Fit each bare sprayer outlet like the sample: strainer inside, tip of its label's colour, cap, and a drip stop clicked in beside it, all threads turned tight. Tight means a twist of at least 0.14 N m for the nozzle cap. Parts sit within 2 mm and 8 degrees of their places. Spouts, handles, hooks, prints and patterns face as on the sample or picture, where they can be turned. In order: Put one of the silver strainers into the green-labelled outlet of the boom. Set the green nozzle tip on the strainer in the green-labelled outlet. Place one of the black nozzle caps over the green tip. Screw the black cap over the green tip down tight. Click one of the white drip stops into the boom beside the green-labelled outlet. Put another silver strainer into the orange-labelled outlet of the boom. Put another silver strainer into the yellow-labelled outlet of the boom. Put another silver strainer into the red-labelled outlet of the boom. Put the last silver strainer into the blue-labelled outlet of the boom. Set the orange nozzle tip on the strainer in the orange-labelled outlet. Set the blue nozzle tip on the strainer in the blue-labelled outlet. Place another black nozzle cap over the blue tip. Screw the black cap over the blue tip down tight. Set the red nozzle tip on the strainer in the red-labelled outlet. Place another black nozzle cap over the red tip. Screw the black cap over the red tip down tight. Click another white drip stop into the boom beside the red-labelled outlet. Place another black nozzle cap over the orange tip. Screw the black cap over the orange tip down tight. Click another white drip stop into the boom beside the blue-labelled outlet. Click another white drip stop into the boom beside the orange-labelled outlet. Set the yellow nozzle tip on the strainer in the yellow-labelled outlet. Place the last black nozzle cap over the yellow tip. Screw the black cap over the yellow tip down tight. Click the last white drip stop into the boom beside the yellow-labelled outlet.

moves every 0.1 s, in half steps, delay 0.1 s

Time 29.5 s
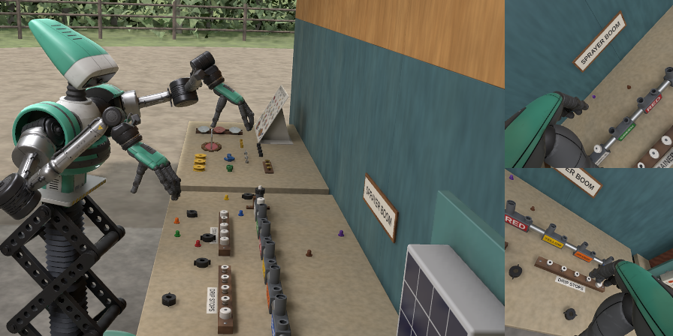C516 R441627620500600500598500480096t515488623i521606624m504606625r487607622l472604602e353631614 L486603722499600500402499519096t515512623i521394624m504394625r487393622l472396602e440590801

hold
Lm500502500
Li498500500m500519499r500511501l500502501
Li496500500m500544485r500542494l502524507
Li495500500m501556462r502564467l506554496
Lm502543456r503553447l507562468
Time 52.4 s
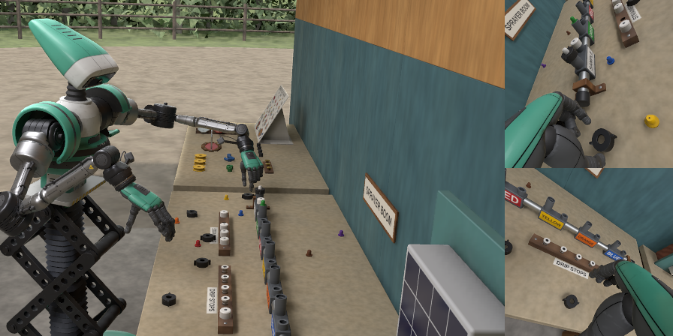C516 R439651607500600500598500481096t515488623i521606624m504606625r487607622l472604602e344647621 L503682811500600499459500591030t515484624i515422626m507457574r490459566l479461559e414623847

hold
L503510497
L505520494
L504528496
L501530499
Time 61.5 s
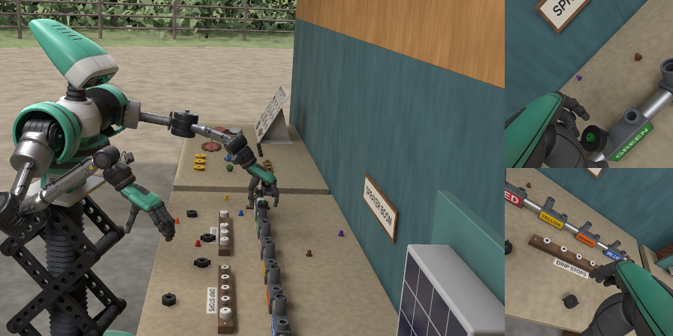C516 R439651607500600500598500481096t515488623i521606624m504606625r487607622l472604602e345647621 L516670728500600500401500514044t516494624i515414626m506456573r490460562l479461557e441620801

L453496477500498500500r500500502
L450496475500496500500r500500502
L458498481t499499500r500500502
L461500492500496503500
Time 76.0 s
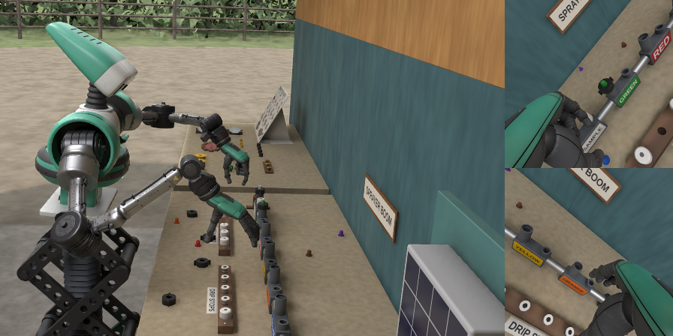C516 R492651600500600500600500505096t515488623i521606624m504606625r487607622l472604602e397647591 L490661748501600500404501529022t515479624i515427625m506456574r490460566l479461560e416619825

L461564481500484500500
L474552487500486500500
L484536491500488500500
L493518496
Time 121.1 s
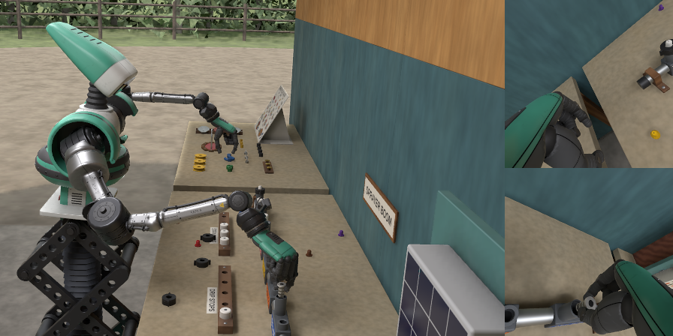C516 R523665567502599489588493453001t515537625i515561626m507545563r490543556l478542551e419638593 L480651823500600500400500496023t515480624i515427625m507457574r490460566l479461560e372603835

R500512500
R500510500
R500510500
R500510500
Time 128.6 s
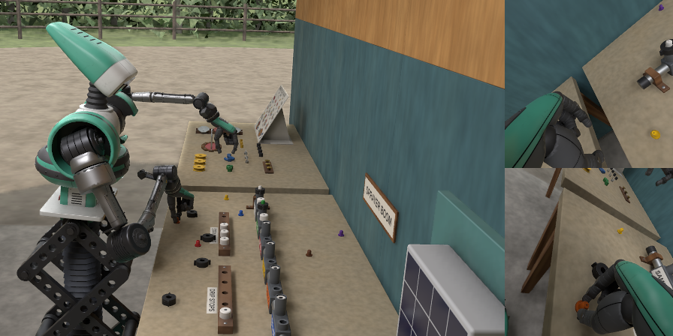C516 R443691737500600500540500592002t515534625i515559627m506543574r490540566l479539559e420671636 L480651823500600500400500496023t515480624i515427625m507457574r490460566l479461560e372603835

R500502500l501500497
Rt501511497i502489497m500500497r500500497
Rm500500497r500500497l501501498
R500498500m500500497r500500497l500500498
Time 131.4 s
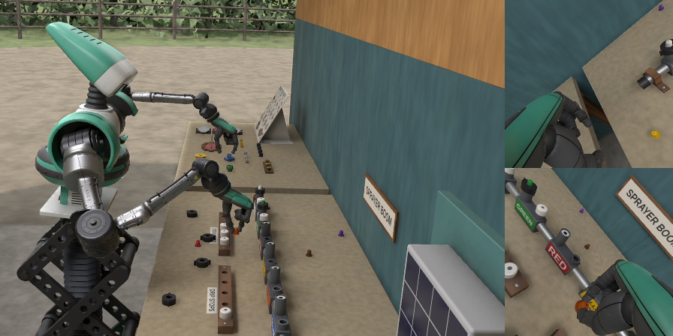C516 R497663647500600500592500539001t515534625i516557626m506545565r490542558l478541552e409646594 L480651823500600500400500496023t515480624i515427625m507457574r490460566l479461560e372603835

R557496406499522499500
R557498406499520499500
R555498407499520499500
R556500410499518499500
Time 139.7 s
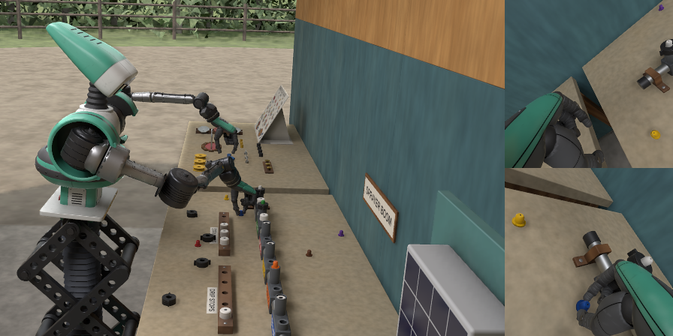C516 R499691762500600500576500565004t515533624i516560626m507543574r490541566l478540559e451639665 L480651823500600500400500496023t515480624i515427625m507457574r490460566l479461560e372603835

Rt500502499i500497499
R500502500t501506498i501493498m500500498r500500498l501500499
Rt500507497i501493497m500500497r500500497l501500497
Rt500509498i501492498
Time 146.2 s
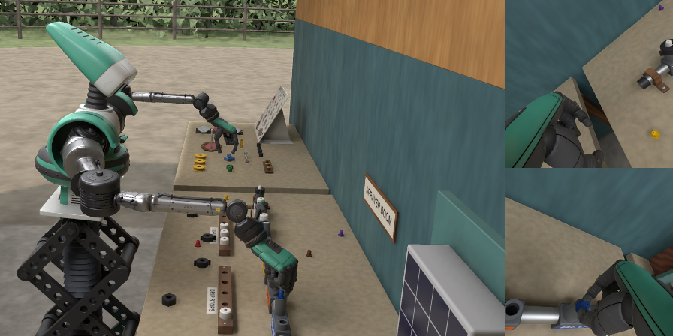C516 R524668566505600499592495462002t515535624i516558626m507545564r490542558l478541553e414617585 L480651823500600500400500496023t515480624i515427625m507457574r490460566l479461560e372603835

hold
R500500500
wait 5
Rt501507498i501492497
Rt501503499i501496499
R500498500t500499500i500501500
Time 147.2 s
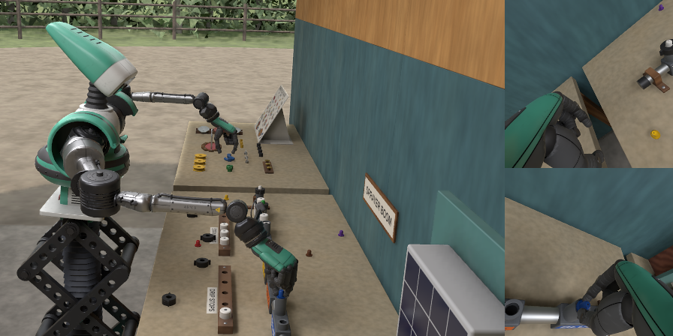C516 R524668566505600499592495462002t515535624i516558626m507545564r490542558l478541553e414617585 L480651823500600500400500496023t515480624i515427625m507457574r490460566l479461560e372603835

hold
R500496500t500498500i500502500
Rt500498500i500502500
R500494500t500499500i500501500
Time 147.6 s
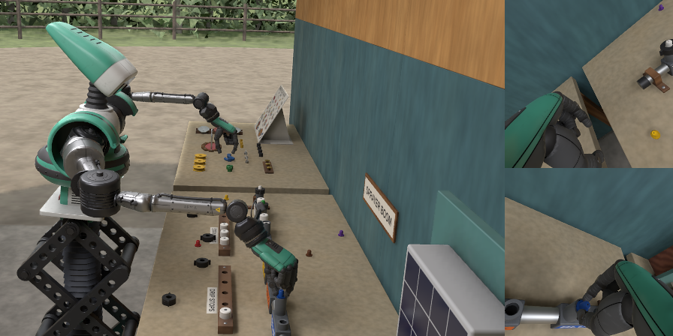C516 R524668566505600499592495462004t515533624i516560626m507545564r490542558l478541552e414617585 L480651823500600500400500496023t515480624i515427625m507457574r490460566l479461560e372603835

R500482500t500495500i499506500m500500502r500499502l500500501
R493470502t500490500i499511499m500501504r500498503l501498503
R467468513500496500500t500485500i499515499m500499506r501497504l501497503
R435472525499492501500t500487500i500513500m500500504r500498503l501498503
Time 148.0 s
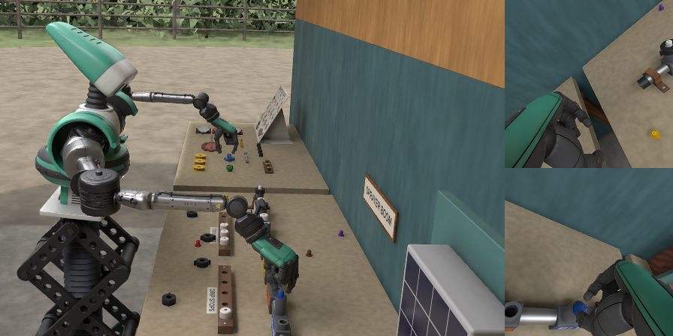C516 R523665567505600499592495462012t515528624i515565626m507545566r490541559l478540554e414616584 L480651823500600500400500496023t515480624i515427625m507457574r490460566l479461560e372603835

R409486537500490503500t500492500i500508500r500500502
R396498542500488503500t500497500m499499504r500500502l500500502
R392510546502486504500r500500502
R392514546503484503500m500499504r500500502l500500502
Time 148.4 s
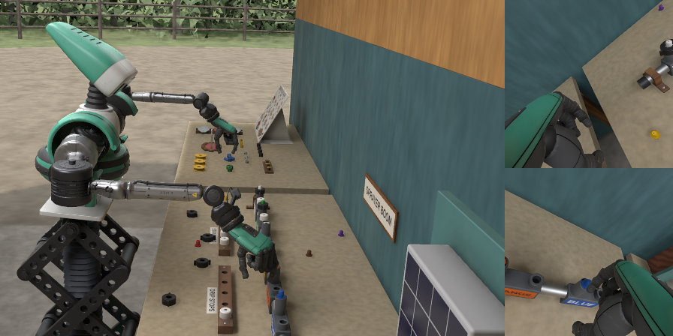C516 R507661573505600498595495468030t515516625i515578625m507545570r490540563l479538557e397608579 L480651823500600500400500496023t515480624i515427625m507457574r490460566l479461560e372603835

R392522546503484503500
R394526545502484504500m500500501r500501502e414452512
R396532544502482504500l500501501e420458517
R399536544502482504500e428462521
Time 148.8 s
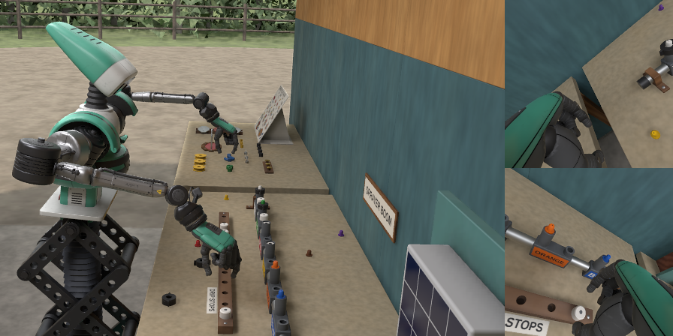C516 R485665583503600499598496479030t515516625i515578625m506543574r490540565l479538558e377596580 L480651823500600500400500496023t515480624i515427625m507457574r490460566l479461560e372603835

R401544543502484504500
R405548541502484504500
R417552536503486503500
R434550529501486501500
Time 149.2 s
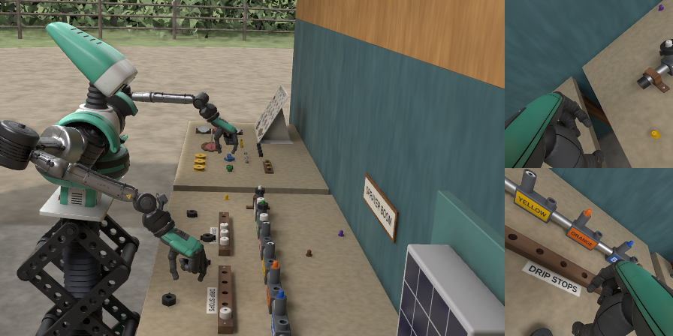C516 R464673591501600499600499492030t515516625i515578625m506543574r490540566l478539559e364589585 L480651823500600500400500496023t515480624i515427625m507457574r490460566l479461560e372603835

R452542521500488503500
R470530513500490503500
R486516506
hold
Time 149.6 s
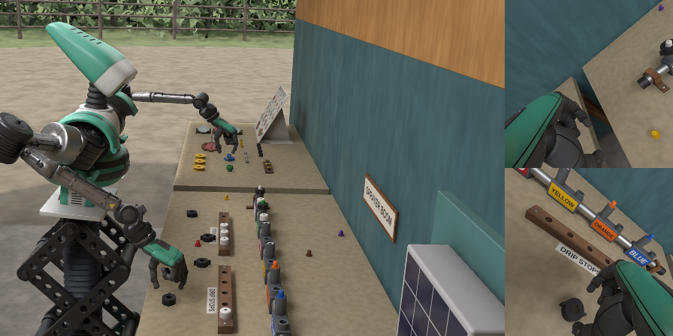C516 R453682596500600500600500500030t515516625i515578625m506543574r490540566l478539559e360586587 L480651823500600500400500496023t515480624i515427625m507457574r490460566l479461560e372603835

hold
hold
R503510497
R505520497
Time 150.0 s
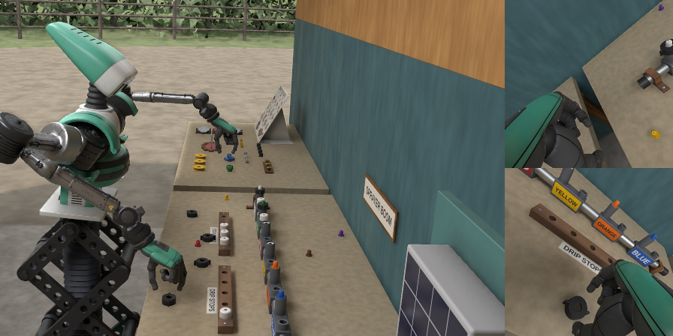C516 R453683596500600500600500501030t515516625i515578625m506543574r490540566l478539559e360586587 L480651823500600500400500496023t515480624i515427625m507457574r490460566l479461560e372603835

R505524497
R504526498
R501522499
R500516500t500503500i500497500
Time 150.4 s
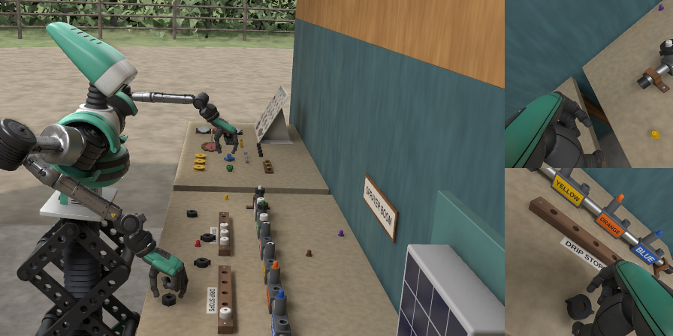C516 R453689596500600500600500501030t515516625i515578625m506543574r490540566l478539559e362590585 L480651823500600500400500496023t515480624i515427625m507457574r490460566l479461560e372603835

R500508500t500505500i500495500
Rt500505500
R500502500t500505500i500495500
R500502500t500504500i500495500
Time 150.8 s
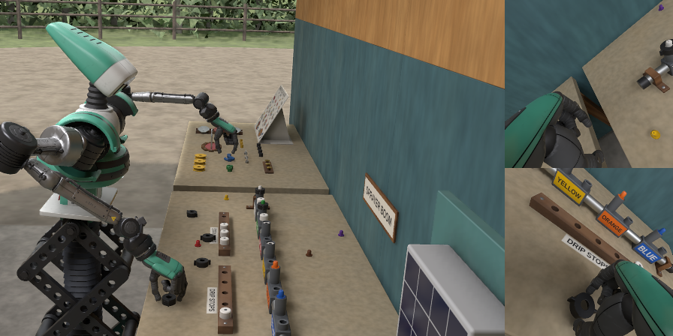C516 R454690596500600500600500501023t515520625i515574625m506543574r490540566l478539559e363591584 L480651823500600500400500496023t515480624i515427625m507457574r490460566l479461560e372603835

R500502500t500504500i500495500
R500502500t500500499i500495500
Rt500506499i500494499m500500499
Rt501513497i501488497m500500497r500500497l501500498
Rt502519496i502484496
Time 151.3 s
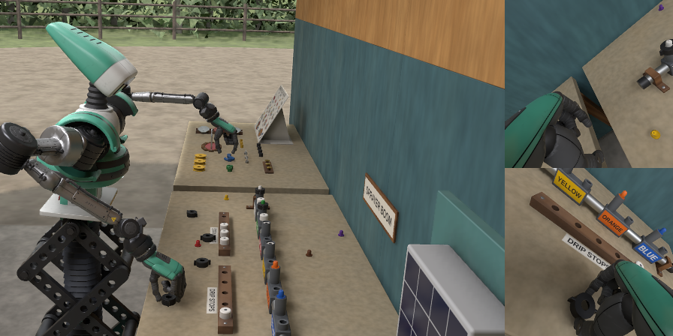C516 R454691596500600500600500501020t515522624i515570626m506543574r490540566l478539559e363592584 L480651823500600500400500496023t515480624i515427625m507457574r490460566l479461560e372603835

Ri502485496m500500497r500500497l501501497
R500498500t501519496i502484496m500500497r500500497
R500486500t501518496m500500497r500500497l501500498
R503472500m500500497r500500497l500500498
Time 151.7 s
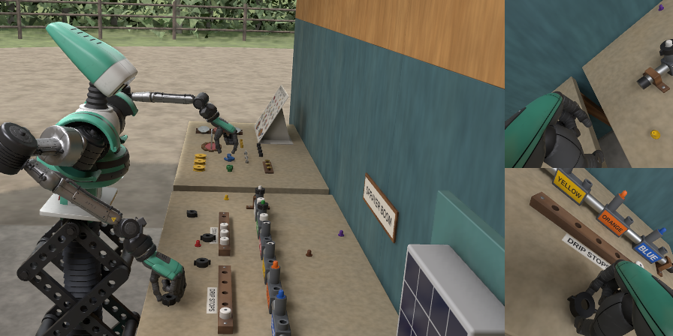C516 R454690596500600500600500501018t515524624i515569625m506543570r490540562l479540556e363592584 L480651823500600500400500496023t515480624i515427625m507457574r490460566l479461560e372603835

R512450495e495472509
R525434487i502483495m500500497r500500497l500500498e499468510
R545428476e511478502
R565430469i503483495m500500497r500501497l500501498e525498493
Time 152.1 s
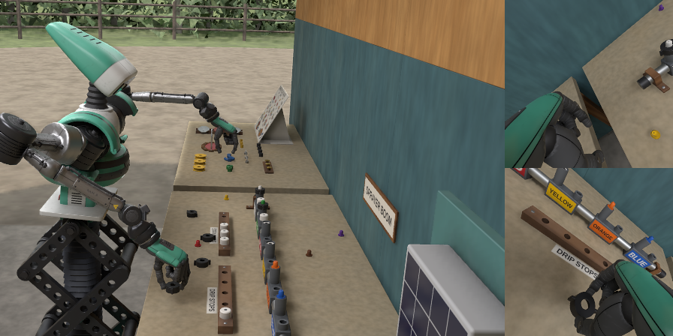C516 R457679594500600500600500501018t515524624i514569625m506543566r490540559l479540554e362586586 L480651823500600500400500496023t515480624i515427625m507457574r490460566l479461560e372603835

R580438464e534522482
R587450459
R592458456500502500500m500501498r499501499l500501499
R595464456
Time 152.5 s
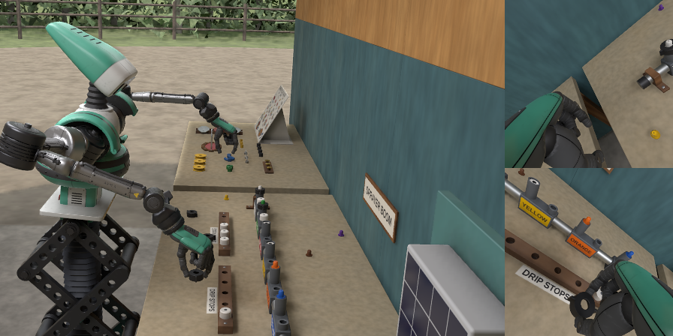C516 R474667586500600500600500501018t515524624i516569625m506543564r490541557l478541552e369589583 L480651823500600500400500496023t515480624i515427625m507457574r490460566l479461560e372603835

R595470456
R596476455m500501500r500502499
R598480453
R598484453
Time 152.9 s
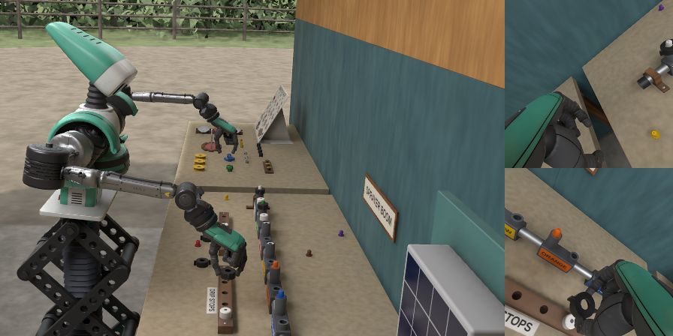C516 R494661577499600501600501500018t515524624i516569625m506545563r490542556l478542551e385600579 L480651823500600500400500496023t515480624i515427625m507457574r490460566l479461560e372603835

R598488453
R596492455497502497500
R587496459
R573500466
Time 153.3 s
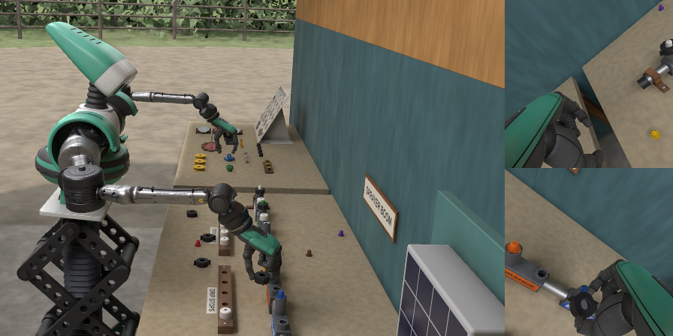C516 R514659568499600501600501499018t515524624i516569625m506545563r490543556l478542551e406613581 L480651823500600500400500496023t515480624i515427625m507457574r490460566l479461560e372603835

R552502474
R536502481
R518500489
hold
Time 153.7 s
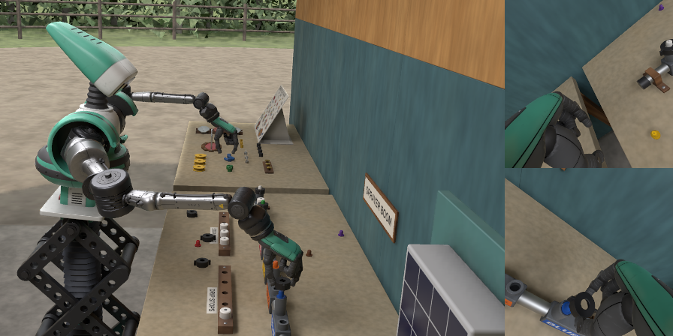C516 R524660563499600501600501499018t515524624i516569625m506545563r490543556l478542551e421618588 L480651823500600500400500496023t515480624i515427625m507457574r490460566l479461560e372603835

hold
hold
hold
hold
R497502503
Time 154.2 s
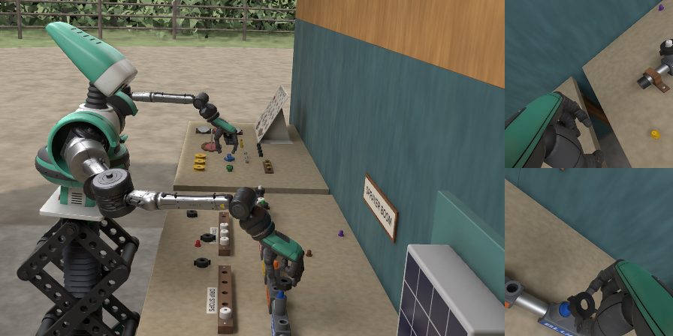C516 R525660563500600500600500499018t515524624i516569625m506545563r490543556l478542551e422618589 L480651823500600500400500496023t515480624i515427625m507457574r490460566l479461560e372603835

R496504507
R495506509
R496506507
R496508507
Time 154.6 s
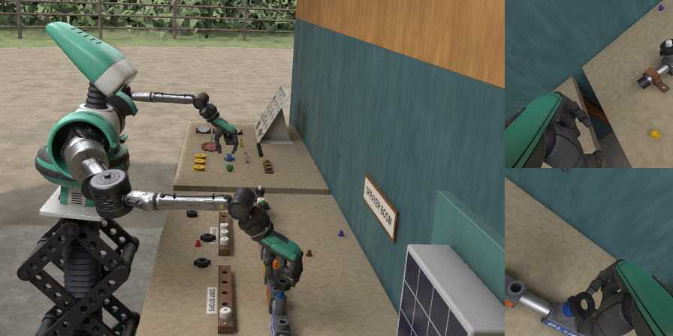C516 R524661564500600500600500499018t515524624i516569625m506545563r490543556l478542551e420618588 L480651823500600500400500496023t515480624i515427625m507457574r490460566l479461560e372603835

R498508506
R497510503
R499510501
R499510501
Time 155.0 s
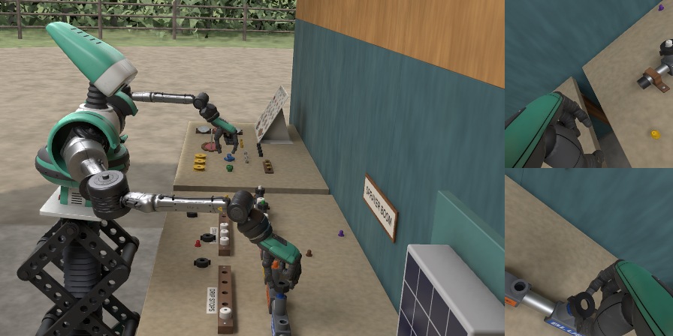C516 R523663565500600500600500499018t515524624i516569625m506545563r490543556l478542551e419619587 L480651823500600500400500496023t515480624i515427625m507457574r490460566l479461560e372603835

R499508501
R500508500
R500508500
R500510500
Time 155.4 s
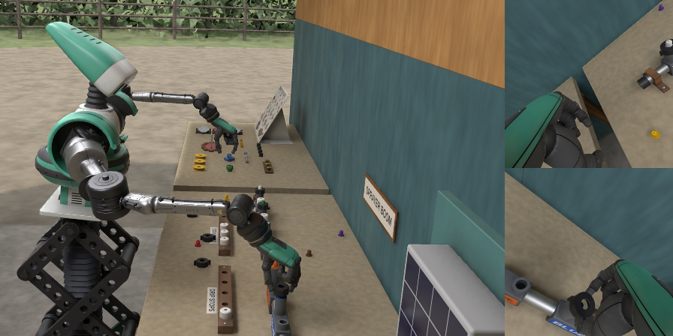C516 R523665565500600500600500499018t515524624i516569625m506545563r490543556l478542551e419619587 L480651823500600500400500496023t515480624i515427625m507457574r490460566l479461560e372603835

R500510500
R500510500
R500510500
R500510500
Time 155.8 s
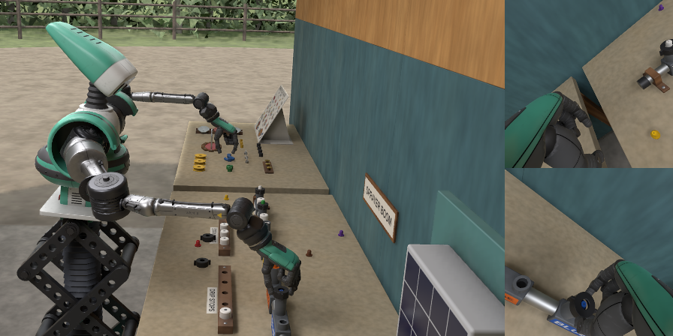C516 R523667565500600500600500499018t515524624i516569625m506545563r490543556l478542551e419620587 L480651823500600500400500496023t515480624i515427625m507457574r490460566l479461560e372603835

R500510500
R500508500
R500506500
hold
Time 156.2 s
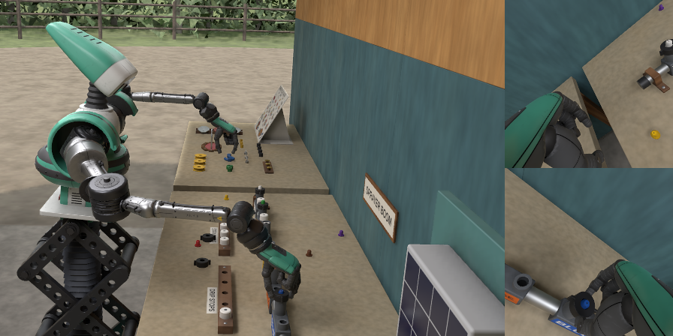C516 R523669566500600500600500499018t515524624i516569625m506545563r490543556l478542551e419620588 L480651823500600500400500496023t515480624i515427625m507457574r490460566l479461560e372603835

hold
R500504500500504500500
R499504501500516500500
R497504500500528500500t503517496e487490491
R499504499500536500500
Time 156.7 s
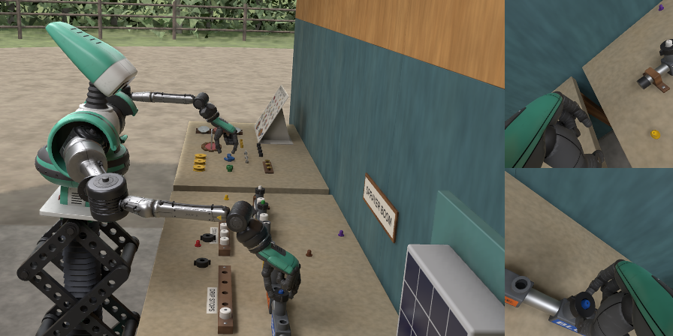C516 R523669566500600500600500491018t513524624i516569625m506545563r490543556l478542551e418620587 L480651823500600500400500496023t515480624i515427625m507457574r490460566l479461560e372603835

R499504499500538500500
R499504501500538500500
R499504501500534500500t502513497i501488497
R500504500500522500500t501504499i500496499
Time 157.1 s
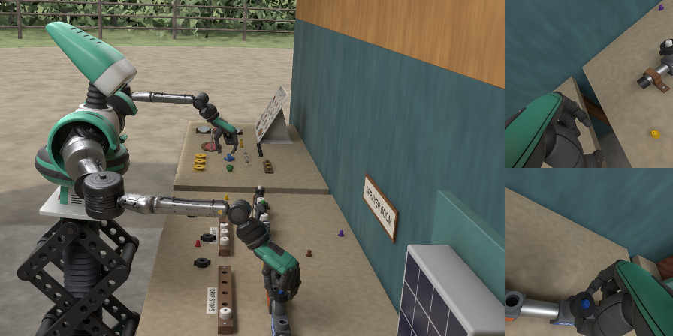C516 R523669566501600500594499466018t515524624i516569625m506545563r490543556l478542551e416619586 L480651823500600500400500496023t515480624i515427625m507457574r490460566l479461560e372603835

Rt500499500i500501500
Rt500499500
Rt500498500i500502500
Rt500498500i500502500
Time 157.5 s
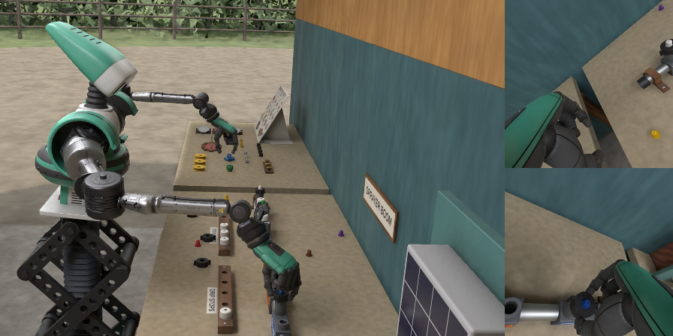C516 R523669566501600500592499460021t514522624i515571625m506545563r490543556l478542551e416619586 L480651823500600500400500496023t515480624i515427625m507457574r490460566l479461560e372603835

Rt500494500i500506500m500499502r500499501l500499501
Rt501489500i500511500m500499505r500499502l500498504
Rt501487500i500514500m500498507r500498506l500499503
Ri500510500m500499507r500499504l501498504
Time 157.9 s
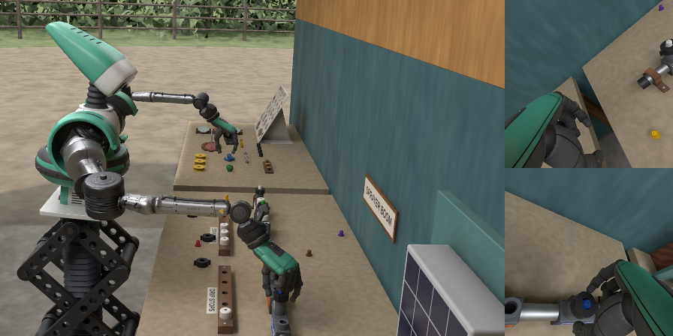C516 R523670566501600500592499460032t515514624i515579625m506544566r490542557l478540553e416619586 L480651823500600500400500496023t515480624i515427625m507457574r490460566l479461560e372603835

Rm500500506r500499507l501499504
Rr500499505l501499504
hold
Rm500500501l500500502
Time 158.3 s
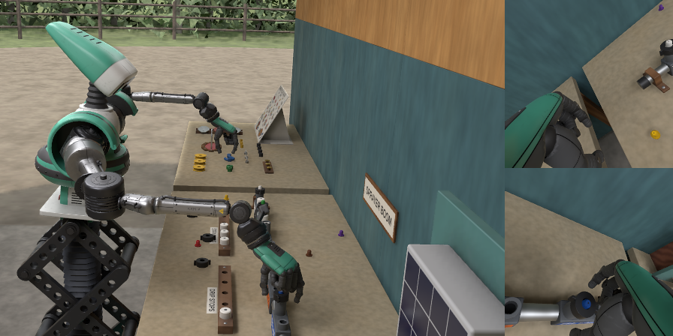C516 R523670566501600500592499460043t515507624i515587625m506544573r490540565l479539558e416619586 L480651823500600500400500496023t515480624i515427625m507457574r490460566l479461560e372603835

R496498499m500500501r500500501
R474498496501498501500
R454498491
R450496490500496500500
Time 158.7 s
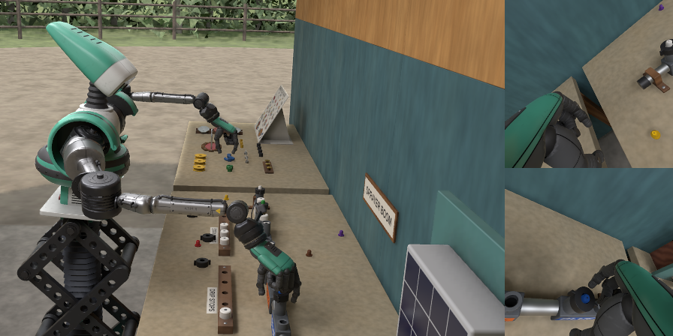C516 R520670565500600500592500460043t515507624i515587625m506544574r490540566l478539560e414618585 L480651823500600500400500496023t515480624i515427625m507457574r490460566l479461560e372603835

R456498493500496500500
R460500502501496501500
R464502513501496501500
R469502523499494501500
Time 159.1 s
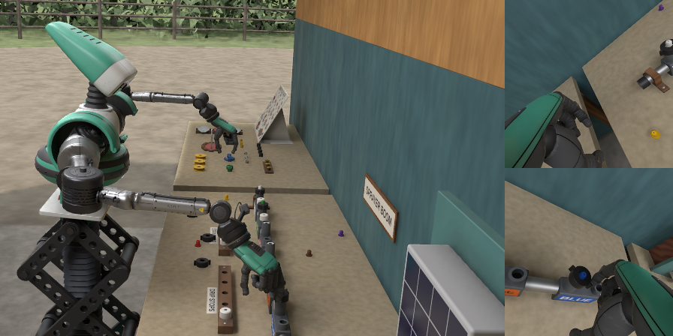C516 R511669564500600500593500463044t515507624i515589625m506544574r490540566l478539560e405614581 L480651823500600500400500496023t515480624i515427625m507457574r490460566l479461560e372603835

R478500531i500497500
R491500537501496501500
R504500538501496501500i500496501
R518500534500494500500
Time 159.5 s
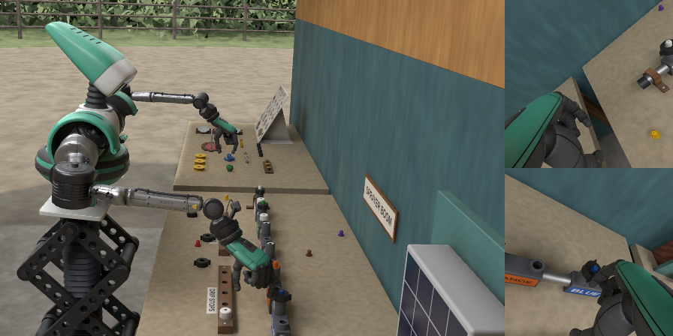C516 R507669571500600500594500466044t515507624i515588625m506544574r490540566l478539560e400611580 L480650823500600500400500496023t515480624i515427625m507457574r490460566l479461560e372603835

R526500528500494500500
R532500518500494500500
R537500506500496500500
R538500494500496500500i501502500
